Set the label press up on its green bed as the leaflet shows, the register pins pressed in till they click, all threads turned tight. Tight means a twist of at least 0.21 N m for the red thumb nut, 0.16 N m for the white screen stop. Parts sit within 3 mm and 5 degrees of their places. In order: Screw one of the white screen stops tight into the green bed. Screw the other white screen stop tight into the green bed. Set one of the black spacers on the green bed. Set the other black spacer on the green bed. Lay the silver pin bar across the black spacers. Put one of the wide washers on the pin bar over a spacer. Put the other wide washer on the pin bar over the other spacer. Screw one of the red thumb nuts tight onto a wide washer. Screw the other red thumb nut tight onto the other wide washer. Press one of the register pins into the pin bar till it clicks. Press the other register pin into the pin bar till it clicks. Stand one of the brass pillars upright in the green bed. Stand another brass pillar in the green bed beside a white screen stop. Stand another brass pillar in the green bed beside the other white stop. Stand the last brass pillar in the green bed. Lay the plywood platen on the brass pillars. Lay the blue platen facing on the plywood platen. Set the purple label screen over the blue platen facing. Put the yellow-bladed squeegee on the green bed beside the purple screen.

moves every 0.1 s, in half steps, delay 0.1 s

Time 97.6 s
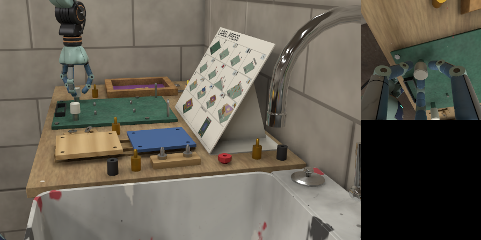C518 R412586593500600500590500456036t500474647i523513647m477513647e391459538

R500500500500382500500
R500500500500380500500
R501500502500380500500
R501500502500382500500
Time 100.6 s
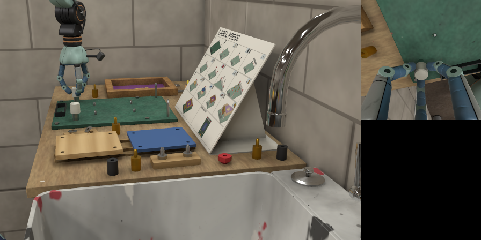C518 R412586593500600500444500417025t500480647i518511647m481511646e391459538

Rt500504498i495497497m504498498
Rt500509496i489493494m510494495
Rt500513494i484491492m513492493
R500500500500528500500t500510496i487493494m510494495
R500500500500574500500
R500500500500608500500
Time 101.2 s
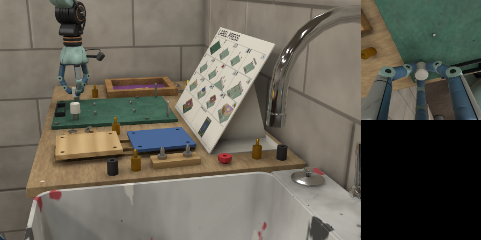C518 R412586593500600500438500422023t500482646i517510646m483510646e391459538

R500500500500616500500t500511495i486492493m511493494
R500500500500618500500t500512494i485491492m513492493
R500500500500620500500t500514494i483490491m515491492
R500500500500620500500
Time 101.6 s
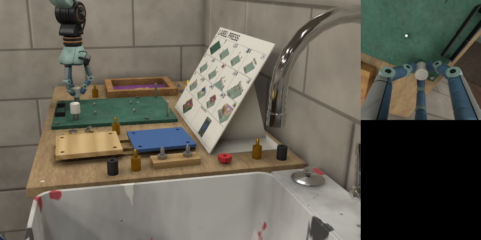C518 R412586593500600500400500507022t500482646i517510646m483510646e391459538

R500500500500618500500t500513494m514491492
R498500501500618500500
R499500503500618500500
R501500502500620500500
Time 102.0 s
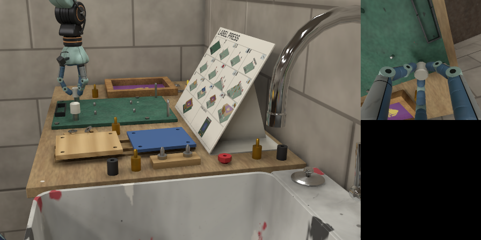C518 R412586593500600500433500575022t500482646i517510646m483510646e391459538

R501500502500618500500
R501500502502620499500
R501500502502620499500
R501500502500620500500
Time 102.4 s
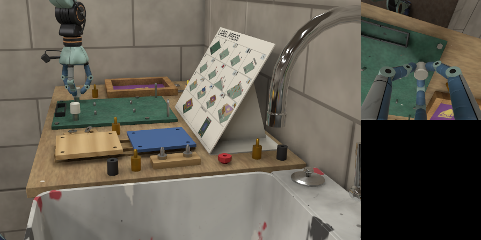C518 R412586593500600500528500596022t500481646i517509646m483510646e391459538

R501500502500620500500
R501500502502618499500
R503500501502618499500
R503500501500620500500
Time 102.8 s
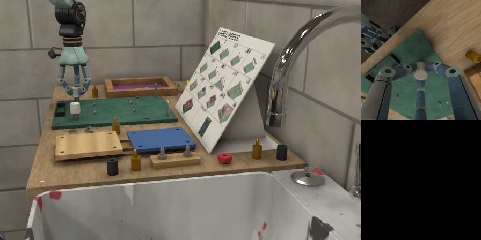C518 R412586593500600500593500537022t500481647i517509646m483509646e391459538

R501500502500618500500
R503500501500618500500
R502500499500616500500
R502500499499620498500
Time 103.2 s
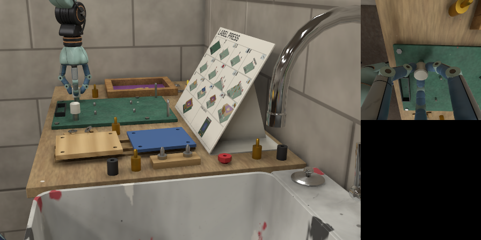C518 R412586593499600500592501461022t500481647i517509646m483509646e391459538

R502500499499618498500
R500500500500618500500
R500500500500620500500
R502500499500592500500
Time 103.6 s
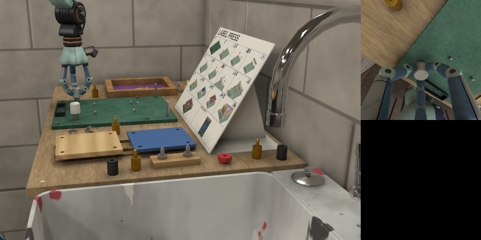C518 R412586593500600500527500404022t500481646i517509646m483509646e391459538

R500500500500544500500
Rt500512495i487492494m512493494
Rt500510496i488493495m511494495
Ri489493495m510495495
